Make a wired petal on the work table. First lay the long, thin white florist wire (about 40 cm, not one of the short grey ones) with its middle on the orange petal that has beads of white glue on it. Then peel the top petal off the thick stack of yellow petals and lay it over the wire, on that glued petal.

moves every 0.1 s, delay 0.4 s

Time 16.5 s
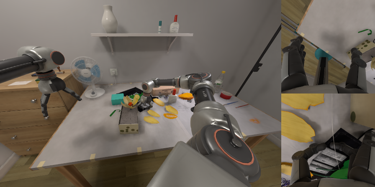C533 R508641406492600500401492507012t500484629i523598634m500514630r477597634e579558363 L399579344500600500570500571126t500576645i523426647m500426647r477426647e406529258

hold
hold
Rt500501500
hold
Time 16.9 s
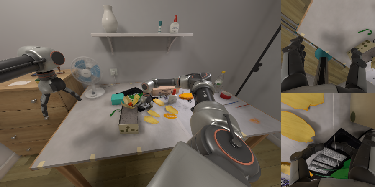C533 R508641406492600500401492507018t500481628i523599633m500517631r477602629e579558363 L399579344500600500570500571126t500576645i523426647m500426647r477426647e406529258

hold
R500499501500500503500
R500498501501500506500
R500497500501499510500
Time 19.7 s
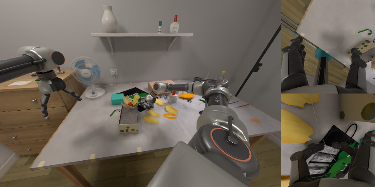C533 R507637407453588503412453505018t500482629i523598633m500517631r477602629e596562354 L399579344500600500570500571126t500576645i523426647m500426647r477426647e406529258

hold
hold
hold
hold
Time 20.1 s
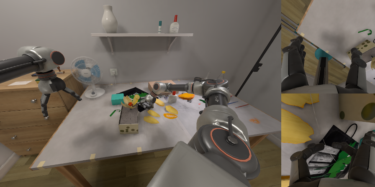C533 R507637407453588503412453505018t500482629i523598633m500517631r477602629e596562354 L399579344500600500570500571126t500576645i523426647m500426647r477426647e406529258

hold
hold
hold
hold
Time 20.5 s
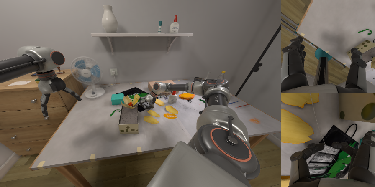C533 R507637407453588503412453505018t500482629i523598633m500517631r477602629e596562354 L399579344500600500570500571126t500576645i523426647m500426647r477426647e406529258

hold
hold
hold
hold
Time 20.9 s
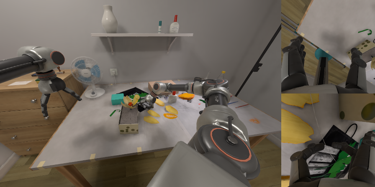C533 R507637407453588503412453505018t500482629i523598633m500517631r477602629e596562354 L399579344500600500570500571126t500576645i523426647m500426647r477426647e406529258

hold
hold
hold
hold
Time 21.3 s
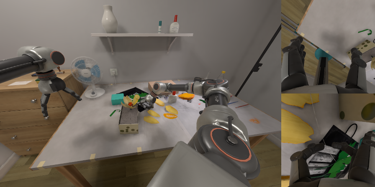C533 R507637407453588503412453505018t500482629i523598633m500517631r477602629e596562354 L399579344500600500570500571126t500576645i523426647m500426647r477426647e406529258

hold
hold
hold
hold
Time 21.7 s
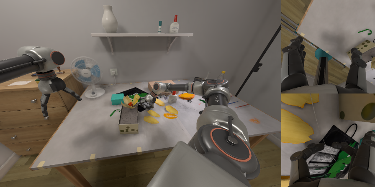C533 R507637407453588503412453505018t500482629i523598633m500517631r477602629e596562354 L399579344500600500570500571126t500576645i523426647m500426647r477426647e406529258

hold
hold
hold
hold
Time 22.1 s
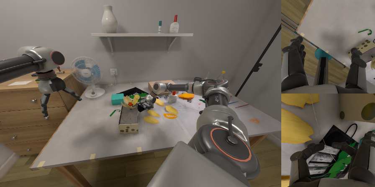C533 R507637407453588503412453505018t500482629i523598633m500517631r477602629e596562354 L399579344500600500570500571126t500576645i523426647m500426647r477426647e406529258

hold
hold
hold
hold
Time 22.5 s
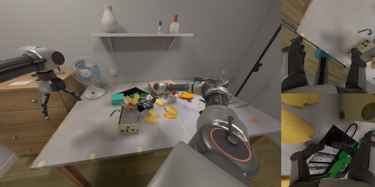C533 R507637407453588503412453505018t500482629i523598633m500517631r477602629e596562354 L399579344500600500570500571126t500576645i523426647m500426647r477426647e406529258

hold
hold
hold
hold
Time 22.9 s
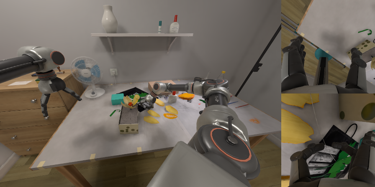C533 R507637407453588503412453505018t500482629i523598633m500517631r477602629e596562354 L399579344500600500570500571126t500576645i523426647m500426647r477426647e406529258

hold
R500501500500498497500t500502501m500498500
R500501500500497493500t500502499i500504497m500497498r500500501
R500501501500496489500t500502500i500504496m500498500
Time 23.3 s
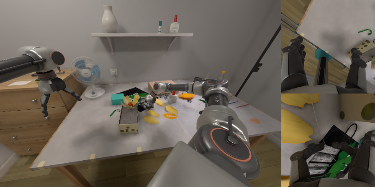C533 R507637407453588503412453505018t500482629i523598633m500517631r477602629e596562354 L399579344500600500570500571126t500576645i523426647m500426647r477426647e406529258

R500502502500494485500m500498499
R499502502500494483500t500502499i500499500m500496498r500495504e475490514
R499502502500494483500t500499500i500502499m500499500r500499500
R499501501500494485500t500500501m500501501r500501499
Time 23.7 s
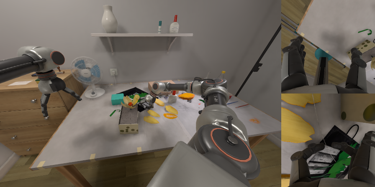C533 R507637407458591502409458502016t500483629i523599633m500516630r477603629e594562356 L399579344500600500570500571126t500576645i523426647m500426647r477426647e406529258

R500502501500496488500t500500501
R501503501500498493500
R501505501500499497500
R500507500
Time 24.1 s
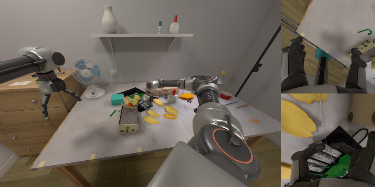C533 R508639408480598499402480494011t500484628i523601630m500513629r477600631e584559361 L399579344500600500570500571126t500576645i523426647m500426647r477426647e405529258

R500507500
R500505500
hold
R500504500
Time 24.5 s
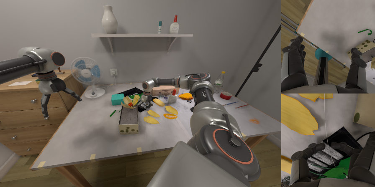C533 R508640408492600499401492490013t500484629i523603629m500514630r477603629e578558364 L399579344500600500570500571126t500576645i523426647m500426647r477426647e405529258

hold
Rt500498502
R500500499500502500500t500498503
R500497498500504500500
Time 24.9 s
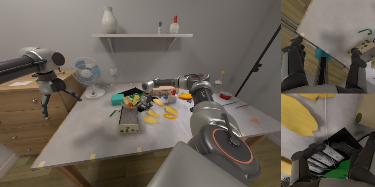C533 R508642408492600499401492489012t500485628i523603629m500514630r477603629e578559364 L399579344500600500570500571126t500576645i523426647m500426647r477426647e405529259

R500497495500505500500t500498503
R500498492500505501500
R501501493
R501503496500501500500
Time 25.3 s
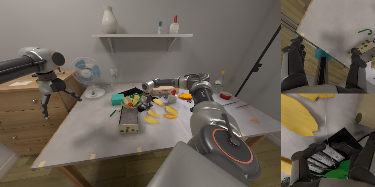C533 R508641408492600499401492491012t500485628i523603629m500514630r477603629e578559364 L399579344500600500570500571126t500576645i523426647m500426647r477426647e405529259

Rt500501499
hold
Rt500501499
R500501500
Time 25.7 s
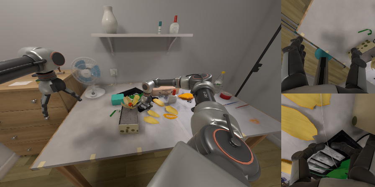C533 R508641405492600500400492497014t500483631i523603629m500514630r477603629e580558363 L399579344500600500570500571126t500576645i523426647m500426647r477426647e405529258

Rt500500499
Rt500500499
Rt500503499m500497500
Rt500505500m500495500
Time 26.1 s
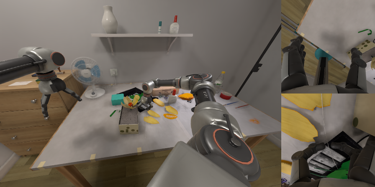C533 R508641405492600500400492497013t500484630i523603629m500514630r477603629e580558363 L399579344500600500570500571126t500576645i523426647m500426647r477426647e405529258

hold
Rt500504500m500495500
Rt500504500m500495500
Rm500495500
